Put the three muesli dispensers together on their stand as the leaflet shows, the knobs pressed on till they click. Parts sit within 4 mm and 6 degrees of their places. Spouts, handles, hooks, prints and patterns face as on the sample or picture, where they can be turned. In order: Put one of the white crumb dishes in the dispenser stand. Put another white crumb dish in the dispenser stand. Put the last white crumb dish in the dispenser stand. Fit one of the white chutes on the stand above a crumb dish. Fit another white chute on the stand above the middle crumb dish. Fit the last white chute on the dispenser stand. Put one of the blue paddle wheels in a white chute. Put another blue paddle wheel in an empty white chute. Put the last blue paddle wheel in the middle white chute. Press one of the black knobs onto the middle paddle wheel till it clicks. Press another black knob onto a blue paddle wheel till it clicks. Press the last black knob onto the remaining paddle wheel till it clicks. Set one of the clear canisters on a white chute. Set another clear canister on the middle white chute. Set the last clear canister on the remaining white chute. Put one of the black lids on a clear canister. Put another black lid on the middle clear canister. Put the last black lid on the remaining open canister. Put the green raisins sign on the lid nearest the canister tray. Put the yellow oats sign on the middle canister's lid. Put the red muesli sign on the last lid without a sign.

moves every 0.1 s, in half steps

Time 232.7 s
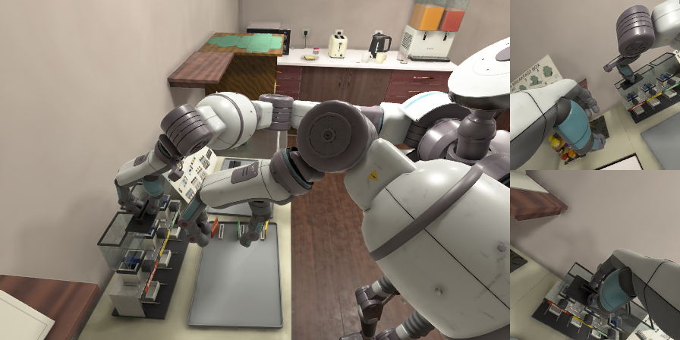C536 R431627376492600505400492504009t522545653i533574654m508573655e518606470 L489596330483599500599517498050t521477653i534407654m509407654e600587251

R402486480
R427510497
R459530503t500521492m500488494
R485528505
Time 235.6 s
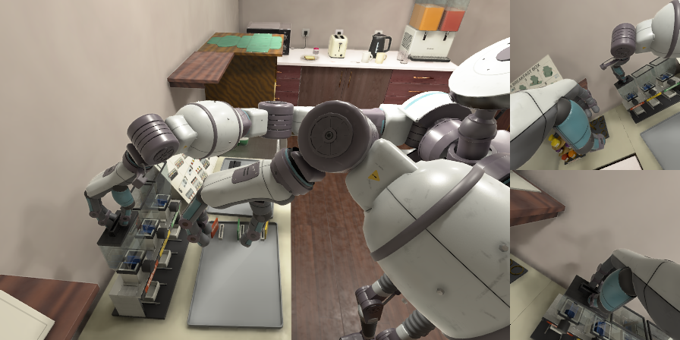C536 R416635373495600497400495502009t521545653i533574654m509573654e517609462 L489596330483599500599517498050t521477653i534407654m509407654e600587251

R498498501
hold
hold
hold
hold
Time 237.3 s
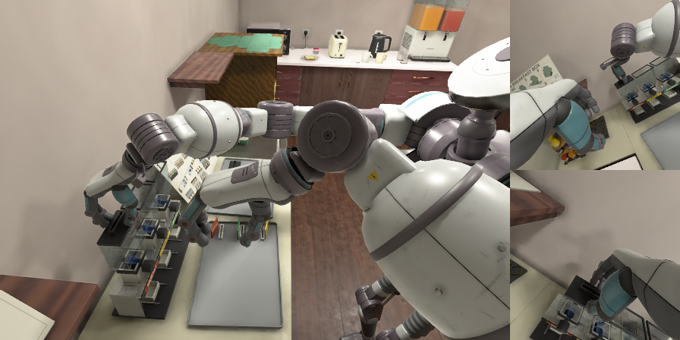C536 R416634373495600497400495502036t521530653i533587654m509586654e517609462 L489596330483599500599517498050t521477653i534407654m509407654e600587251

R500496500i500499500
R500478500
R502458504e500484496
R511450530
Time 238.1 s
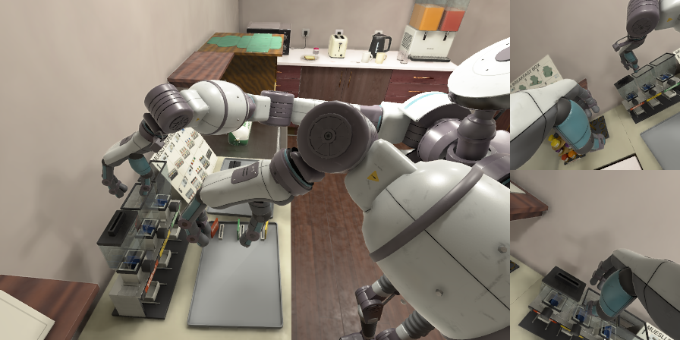C536 R423624393495600497400495503036t521530653i533586654m509586654e519607479 L489596330483599501599517498050t521477653i534407654m509407654e600587251

R539500613
R540502610e531520605
R540502610500500496500
R539502613
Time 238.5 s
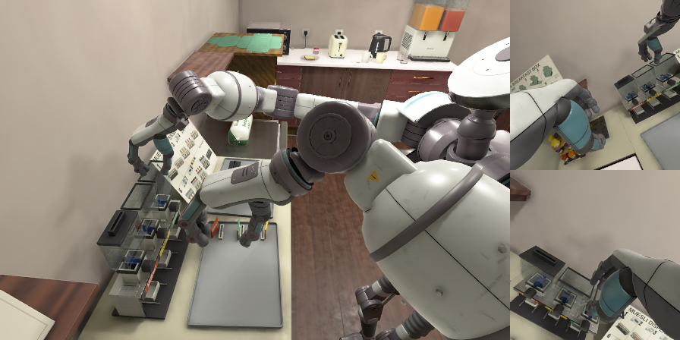C536 R431624416496600497400496503036t521530653i533586654m509586654e525610501 L489596329483599501599517498050t521477653i534407654m509407654e600587251

R539500613
R540502614501500497500
R540500612
R540500612
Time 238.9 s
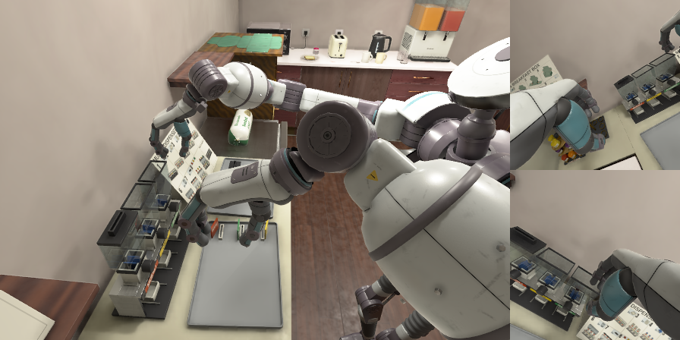C536 R439624439496600497400496503036t521530653i533586654m509586654e535612521 L489596330483599501599517498050t521477653i534407654m509407654e600587251

R540500610501500497500
R538502611
R540502610
R540500610
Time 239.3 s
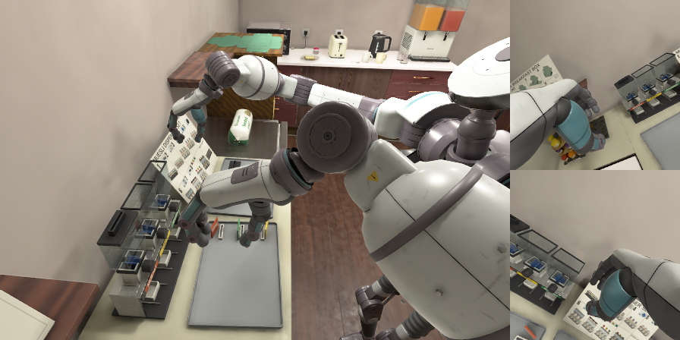C536 R447625462497600498400497503036t521530653i533586654m509586654e548613539 L489596330483599501599517498050t521477653i534407654m509407654e600587251

R540500610501500497500
R540506610
R539514608
R537528605
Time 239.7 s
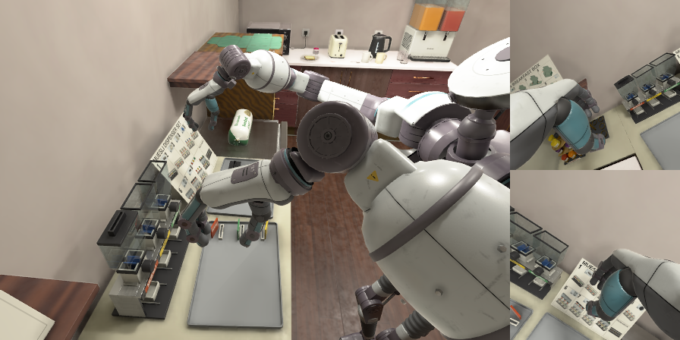C536 R455626484497600498400497503036t521530653i533586654m509586654e563614553 L489596330483599501599517498050t521477653i534407654m509407654e600587251

R536546598502502499500
R533564588
R530576581
R527586572
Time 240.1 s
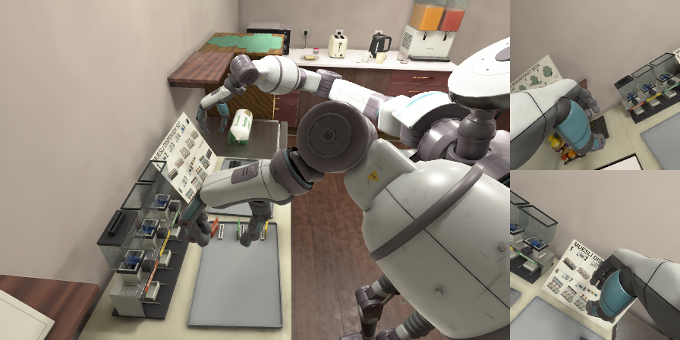C536 R461640503497600499400498503036t521530653i533586654m509586654e580616564 L489596330483599501599517498050t521477653i534407654m509407654e600587251

R524592566
R523596564
R523596564
R525594563501500497500
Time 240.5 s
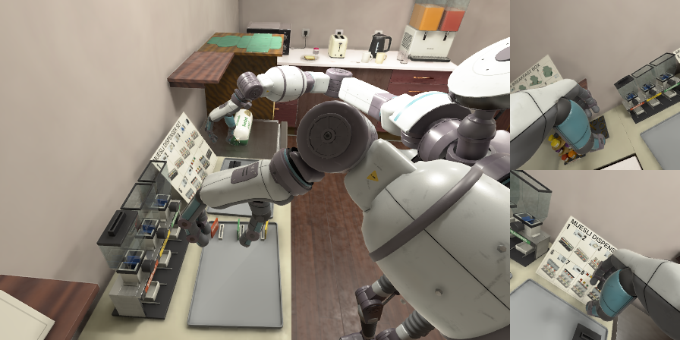C536 R466660516498600499400498503036t521530653i533586654m509586654e594616570 L489596330483599501599517498050t521477653i534407654m509407654e600587251

R525594563
R522594563500502500500
R525596563
R524594562
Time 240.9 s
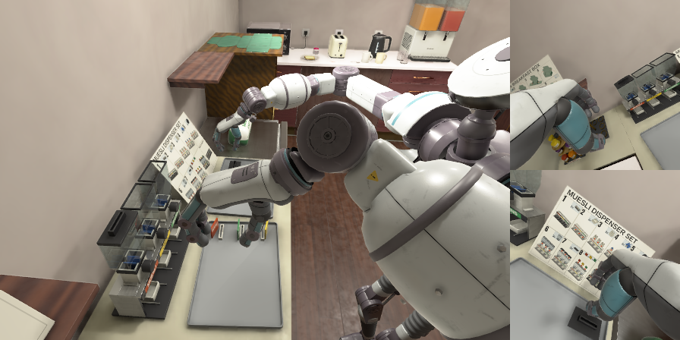C536 R471680529499600499400499504036t521530653i533586654m509586654e603615574 L489596330483599501599517498050t521477653i534407654m509407654e600587251

R525594563
R524594562
R522592558502500499500
R514576542
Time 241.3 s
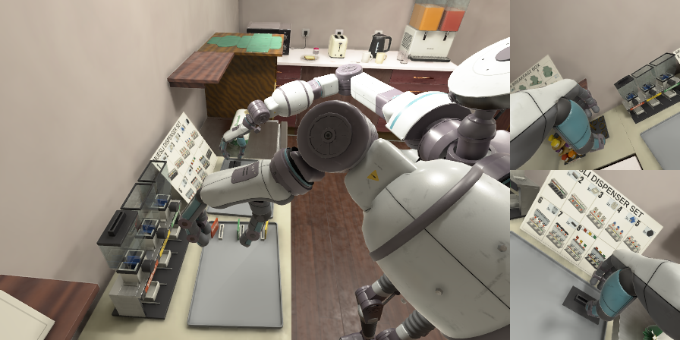C536 R476699541499600500400499504036t521530653i533586654m509586654e608614575 L489596330483599500599517498050t521477653i534407654m509407654e600587251

R509558522
R504530507
hold
hold
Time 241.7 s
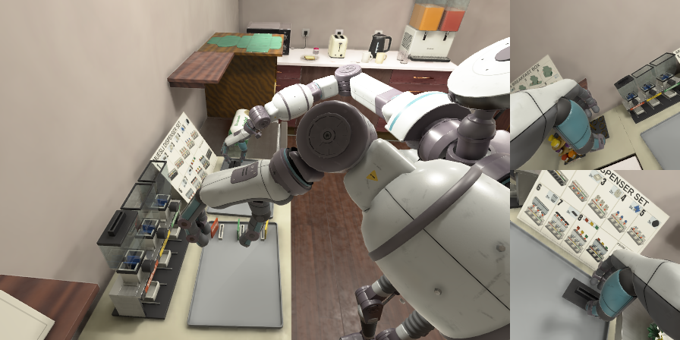C536 R477704543499600500400499504036t521530653i533586654m509586654e608614575 L489596330483599500599517498050t521477653i534407654m509407654e600587251

hold
hold
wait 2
R493514499500502500500t500503500i500498500m500497500
R490526498t500505500i500496500m500495500
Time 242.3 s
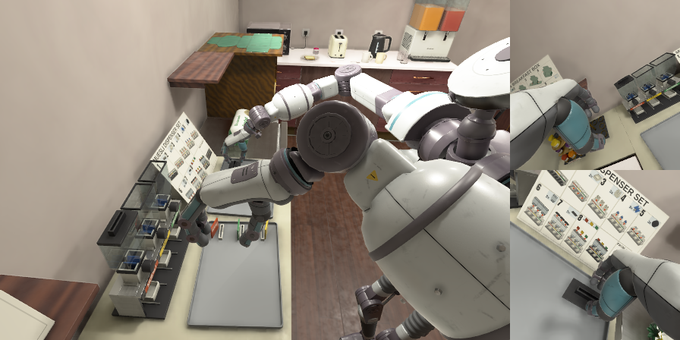C536 R476705543499600500400499504035t521530653i533586654m509585654e608615575 L489596330483599500599517498050t521477653i534407654m509407654e600587251

R492536497
R496532500t500504500i500496500m500495500
R501522502t500503500i500496500m500495500
Rt500503500m500495500
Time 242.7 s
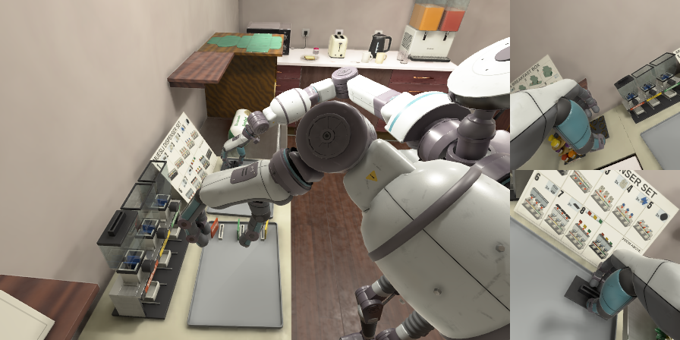C536 R475711543499600500400499505024t521535653i533581654m509579654e605617574 L488596330483599500599517498050t521477653i534407654m509407654e600587251

Rt500503500i500496500m500495500
Rt500503500i500496500m500495500
Rt500504500m500495500
Ri500496500m500499500
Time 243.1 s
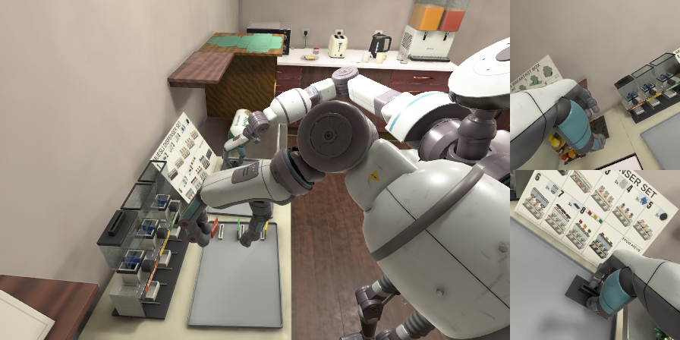C536 R475711543499600500400499505016t521538653i533576654m509574655e606617574 L489596330483599500599517498050t521477653i534407654m509407654e600587251

Rt500504500i500496500
Rt500505500i500496500
R500498500i500496500
R499480498t500501500i500499500m500499500
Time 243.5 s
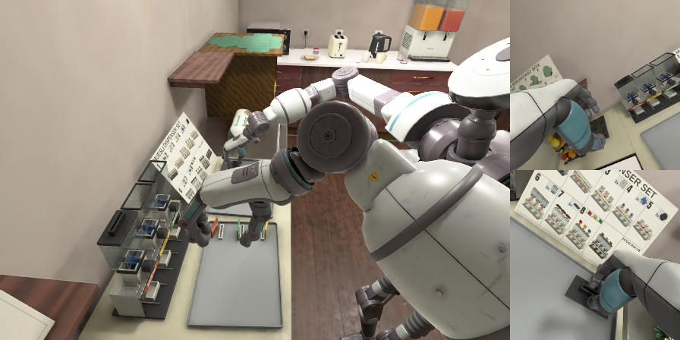C536 R475711543499600500400499505012t521541654i533574655m509574655e606617574 L489596330483599500599517498050t521477653i534407654m509407654e600587251

R496458496t501508497i499496498m499494497
R489430479t502517494i499492497m499490496
R484416459t503524492i498489496m499488495
R476408443t502522492
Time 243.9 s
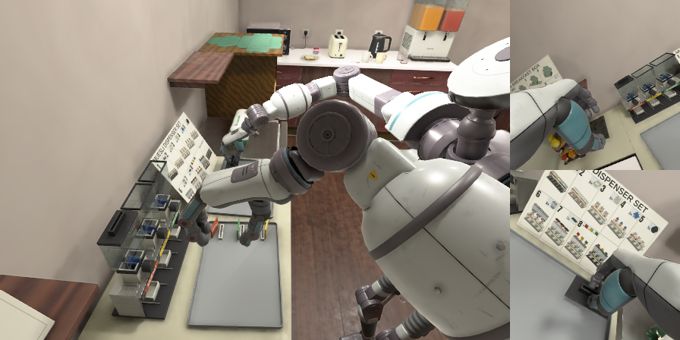C536 R473699539499600500400499505009t522543653i534572654m509572654e606615574 L489596330483599500599517498050t521477653i534407654m509407654e600587251

R472412436501500502500t502522492
R470414432t502522492
R471414434e463504489
R472412436501498502500
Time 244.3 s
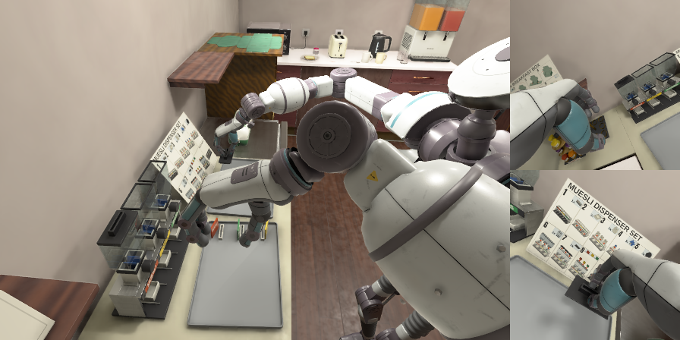C536 R468681525498600500400498505009t522543653i533572654m509572654e600617573 L488596330483599500599517498050t521477653i534407654m509407654e600587251

R471408434
R470412432
R469414430
R470420428503500501500
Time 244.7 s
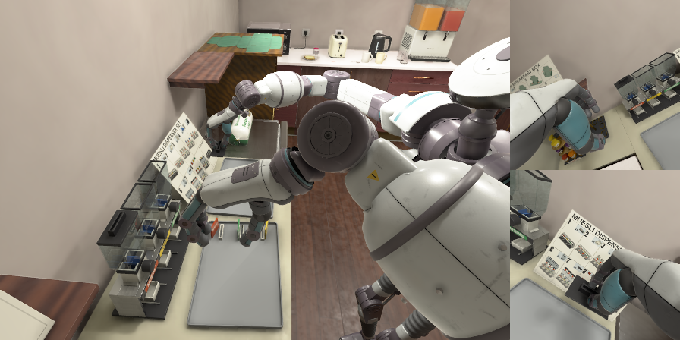C536 R462662512497600501400497504009t522543653i533572654m509572654e590618569 L489596330483599500599517498050t521477653i534407654m509407654e600586251

R472426422
R472434413501500502500e428500464
R471444407501500502500e426496459
R472454400
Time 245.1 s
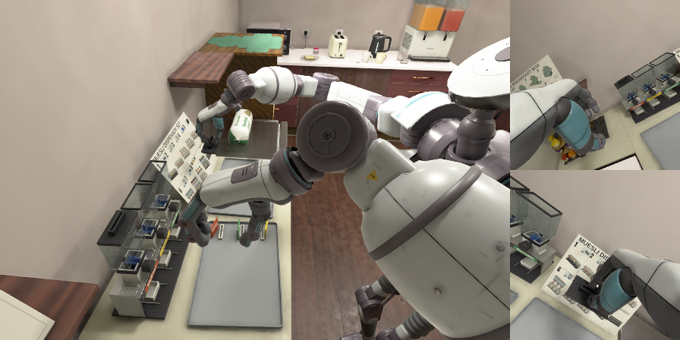C536 R456648494496600502400496504009t522543653i533572654m509572654e575619561 L489596330484599500599516498050t521477653i534407654m509407654e600587251

R473462397501498502500
R474472395
R474474395501500502500
R475474392502500504500
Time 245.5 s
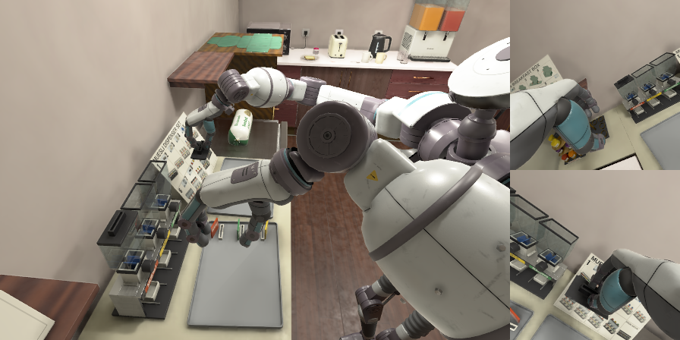C536 R451641473495600502400495504009t522543653i533572654m509572654e559619550 L489596330483599500599517498050t521477653i534407654m509407654e600586251

R475476392
R477476391
R475476392501500502500
R476474394
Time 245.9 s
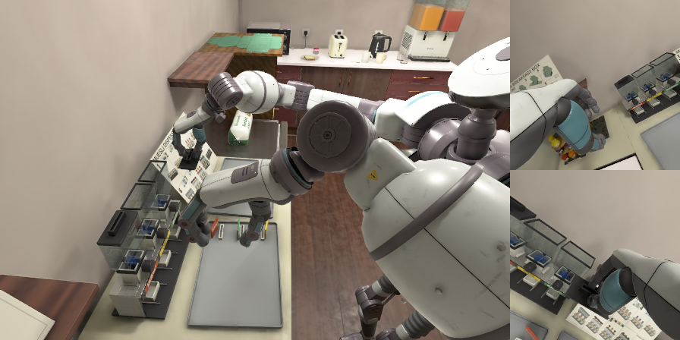C536 R446636450494600503400493503009t522543653i533572654m509572654e545619535 L489596330483599500599517498050t521477653i534407654m509407654e600586251

R476476394e438480421
R476474394501500502500
R476476394
R473472393502498504500
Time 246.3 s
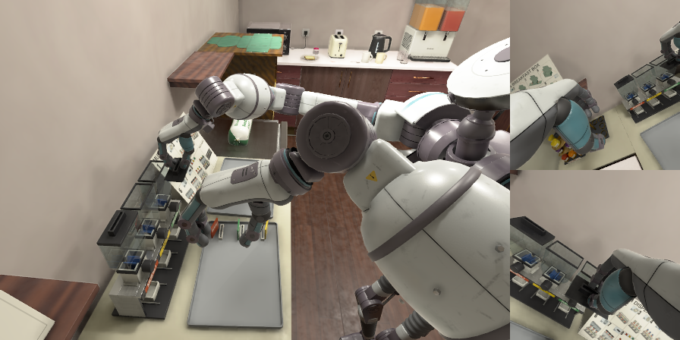C536 R441631428493600504400493504009t522543653i533572654m509572654e532615517 L489596330483599500599517498050t521477653i534407654m509407654e600587251

R469474395
R455478402
R439480414502500504500
R418486440
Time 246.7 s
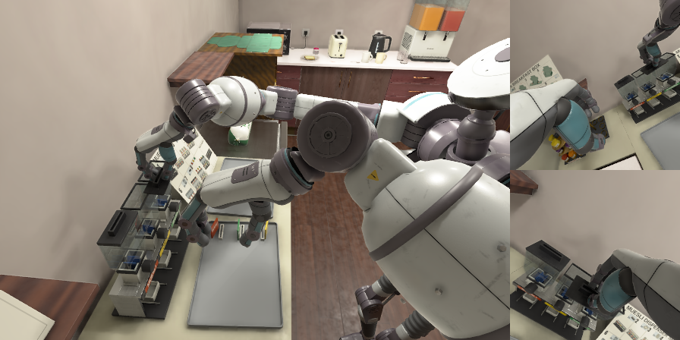C536 R432626408492600505400492503009t522543653i533572654m509572654e523610497 L489596330483599500599517498050t521477653i534407654m509407654e600587251

R410496467500500504500
R429514493
R462530504
R487524506
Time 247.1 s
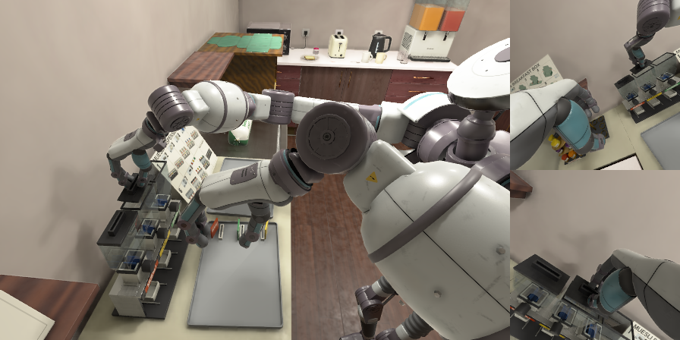C536 R418628403491599506400491503009t522543653i533572654m509572654e520609486 L488596329483599500599517498050t521477653i534407654m509407654e600587251

R498508505
hold
hold
hold
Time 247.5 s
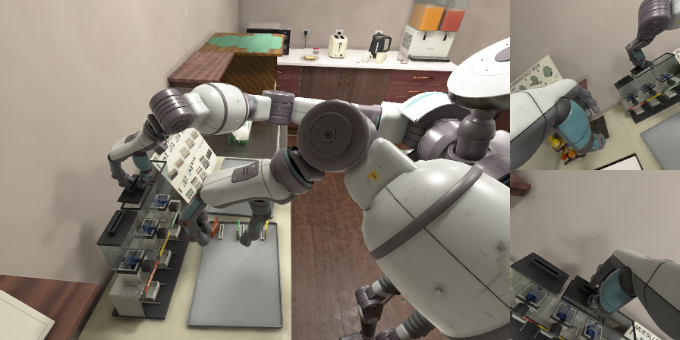C536 R418629404490599505401490503009t522543653i533572654m509572654e520610487 L489596330483599500599517498050t521477653i534407654m509407654e600587251

hold
hold
hold
hold
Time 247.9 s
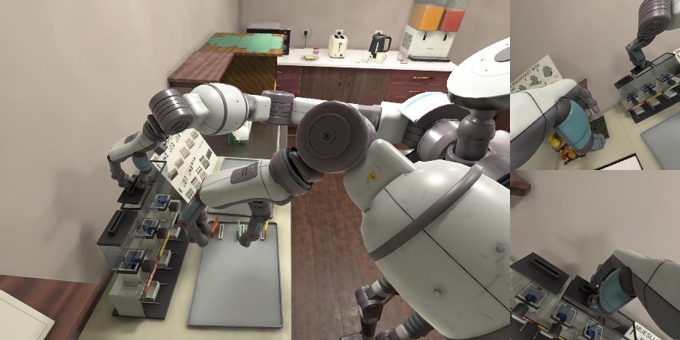C536 R418629404490599505401490503009t522543653i533572654m509572654e520610487 L488596330483599500599517498050t521477653i534407654m509407654e600587251

hold
R502510499499498503500
R504518498497498504500t501521493i498489496
R507516496497498504500
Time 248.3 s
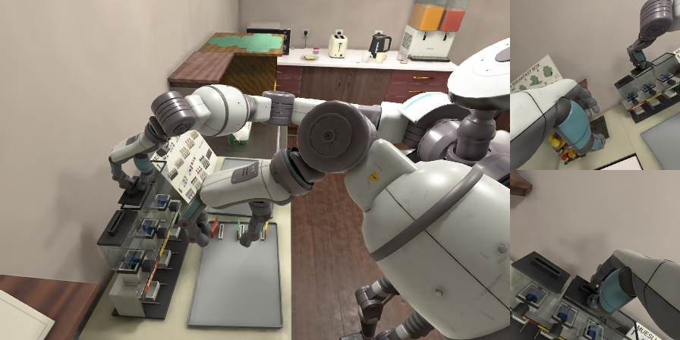C536 R418631404489599505401489502009t522543653i533572654m509572654e521611488 L489596329483599501599517498050t521477653i534407654m509407654e600587251

R508504494498498501500
R503502496498500496500
R499506498496500491500
R496506500495500489500
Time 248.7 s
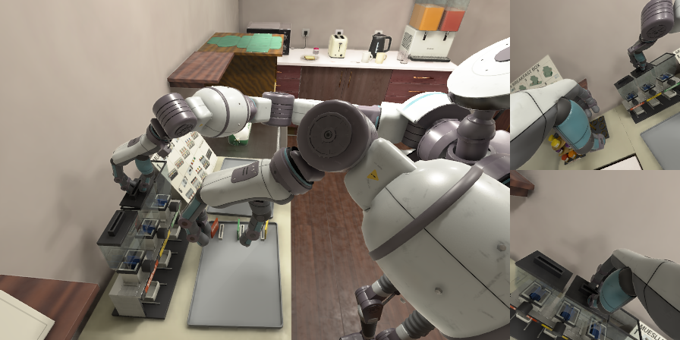C536 R419632403491600502400491502009t521543653i533572654m509572654e521612488 L489596330483599500599517498050t521477653i534407654m509407654e600587251

R495508503495500489500
R494514505496500491500
R493522508496500493500
R496518504
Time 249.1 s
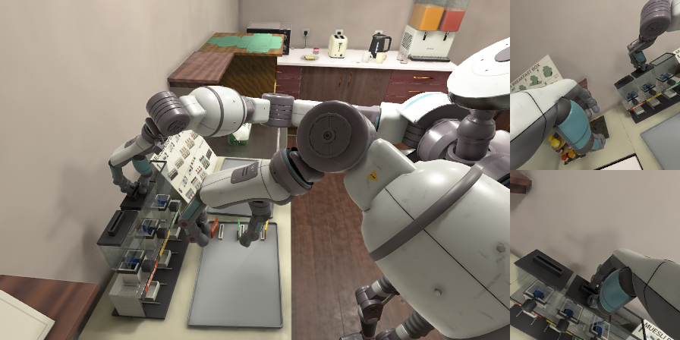C536 R418634404497600499400497502009t521543653i533572654m509572654e520612487 L489596330483599500599517498050t521477653i534407654m509407654e600587251

R498510501
R498504501
R498500501
R498498501
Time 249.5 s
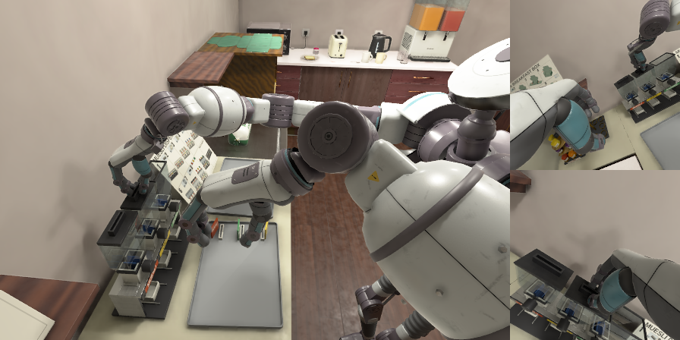C536 R418635404498600499400498502009t521543653i533572654m509572654e520612487 L489596330483599500599517498050t521477653i534407654m509407654e600587251

hold
hold
hold
hold
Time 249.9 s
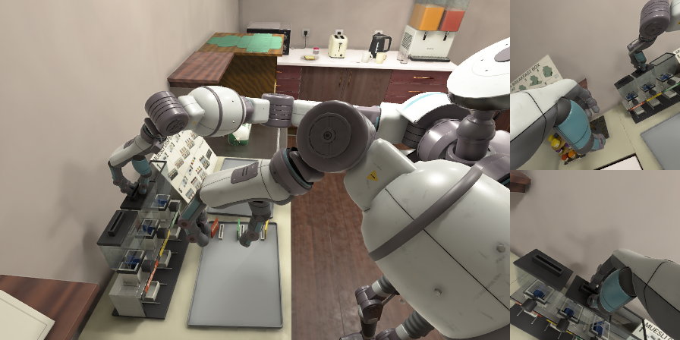C536 R418635404498600499400498502009t521543653i533572654m509572654e520612487 L489596330483599500599517498050t521477653i534407654m509407654e600587251

hold
Rt500511497i500494498m499495498
Rt501500500i500499500m500499500
R500500500t500499500i500501500m500501500
hold
Rt500500499i500501500m500501500
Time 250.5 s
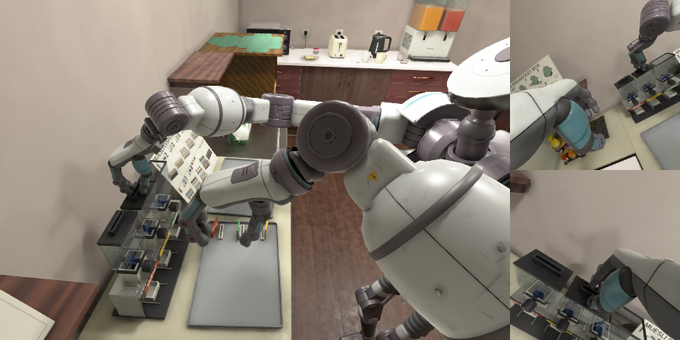C536 R418635404498600499400498502013t521540653i533574655m509574655e520612487 L489596330483599500599517498050t521477653i534407654m509407654e600587251

Ri500501500m500501500
Rt500496500i500505500m500505500
Rt500491500i500509500m500511499
Rt500489500i500511500m500512499
Rt500492500m500508500
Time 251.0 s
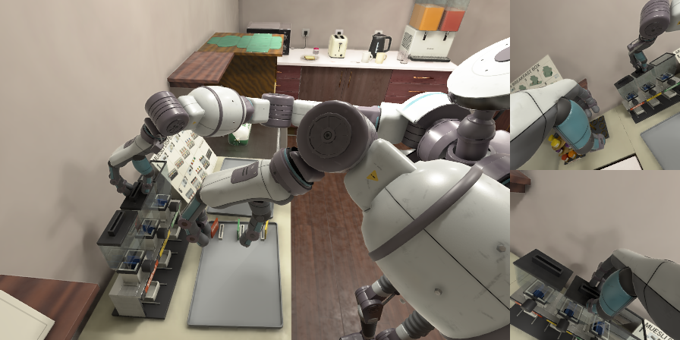C536 R418635404498600499400498502032t521532653i533584654m509585654e520612487 L489596330483599500599517498050t521477653i534407654m509407654e600587251

hold
Rt500499500
R500488500
R500468500
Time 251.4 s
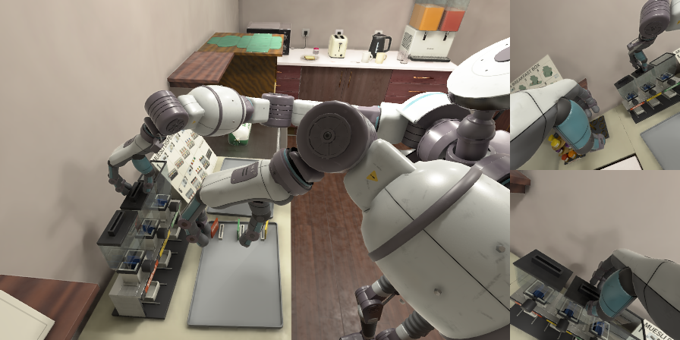C536 R418633404498600499400498502036t521530653i533586655m509586654e520612487 L488596330483599500599517498050t521477653i534407654m509407654e600587251

R517452498e501484497
R547452495500502500500
R578464494
R600484494501504497500
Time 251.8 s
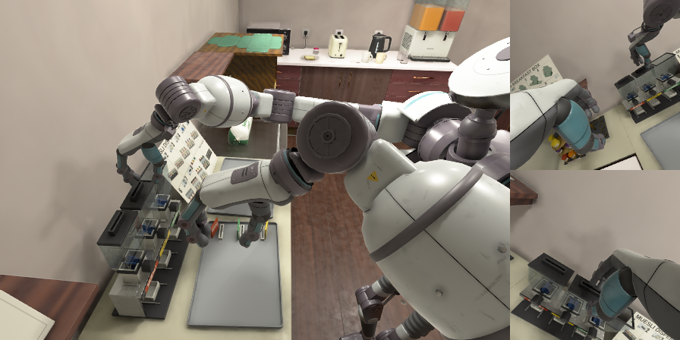C536 R429625403497600499400497503036t521530653i533586655m509586654e521609490 L489596329483599501599517498050t521477653i534407654m509407654e600586251

R611500498501504497500
R612510504501504497500
R606520523501504497500
R598528540501504497500
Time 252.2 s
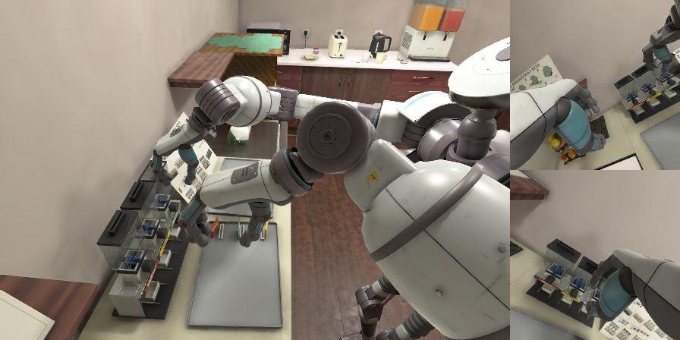C536 R451627406497600499400497506036t521530653i533586655m509586654e525612502 L489596329483599501599517498050t521477653i534407654m509407654e600587251

R584538561500504496500
R568546578500504496500e542534584
R556552588500504496500
R547554593501504497500
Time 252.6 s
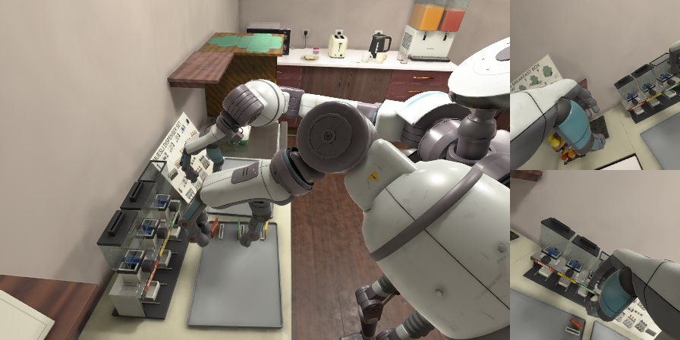C536 R464636421498600499400498509036t521530653i533586655m509586654e534618519 L489596330483599501599517498050t521477653i534407654m509407654e600587251

R544554592501504497500
R544554592501504497500
R544552592501504497500
R542552593499504498500
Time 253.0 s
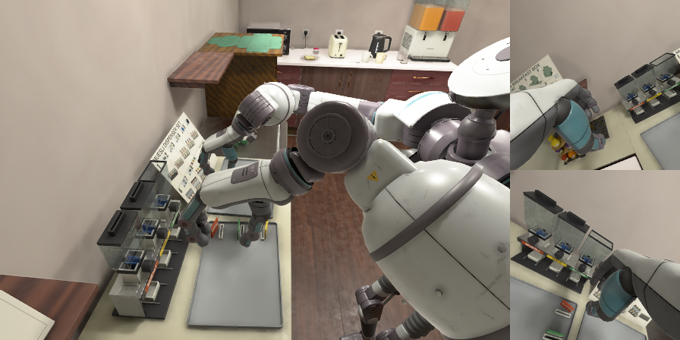C536 R473647441498600500401498512036t521530653i533586655m509586654e547622537 L489596330483599501599517498050t521477653i534407654m509407654e600587251

R542552593499504498500
R542552593
R543552590502504499500
R543552590
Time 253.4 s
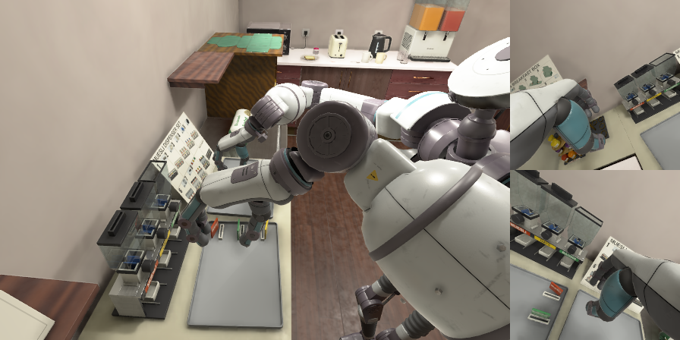C536 R482658460498600500401498514036t521530653i533586655m509586654e565624554 L489596330483599501599517498050t521477653i534407654m509407654e600587251

R543552590499504498500
R542552593499504498500
R541552591500504500500
R541552591500504500500
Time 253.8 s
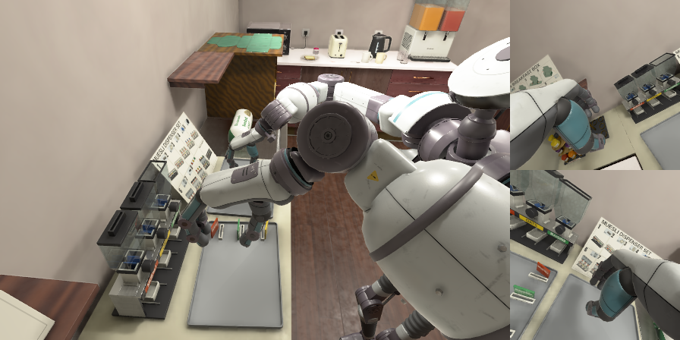C536 R490669479498600500401498517036t521530653i533586655m509586654e585621566 L489596330483599501599517498050t521477653i534407654m509407654e600587251

R543550590
R544550592499504498500
R544552592
R541552591500504500500
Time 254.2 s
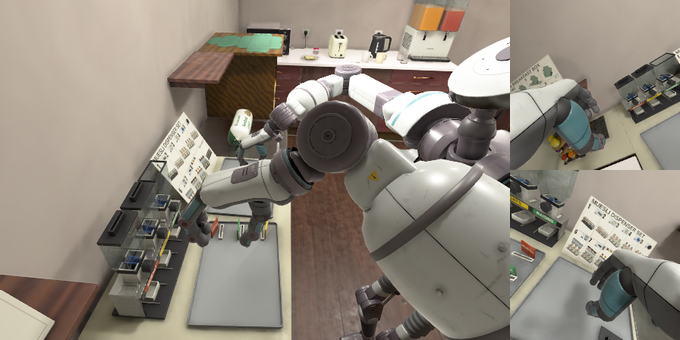C536 R499680498499600499402499519036t521530653i533586655m509586654e606614574 L489596330483599501599517498050t521477653i534407654m509407654e600587251

R541552591500504500500
R542552593502504499500e583464514
R542552593500504500500e575466507
R541550591500504500500
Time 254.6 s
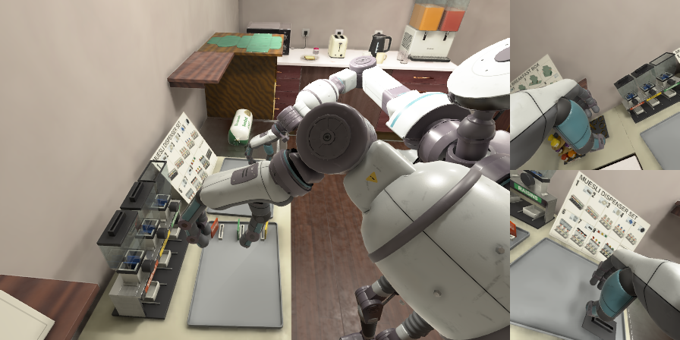C536 R508690517499600499402499522036t521530653i533586655m509586654e623606577 L489596330483599501599517498050t521477653i534407654m509407654e600587251

R543550590500504500500
R542554588500504500500
R534552572
R521546546500502500500
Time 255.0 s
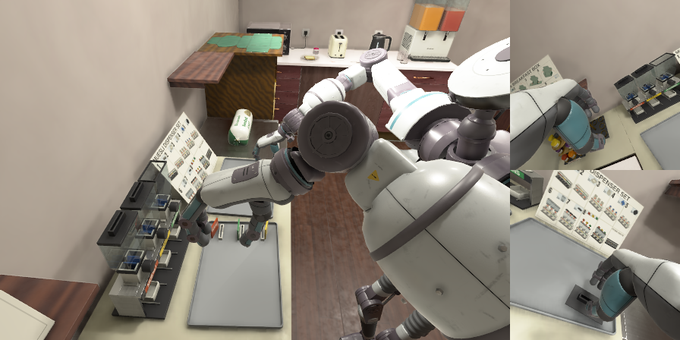C536 R515701533499600499403499524036t521530653i533586655m509586654e634598578 L489596330483599501599517498050t521477653i534407654m509407654e600587251

R510534520
R501516506
hold
hold
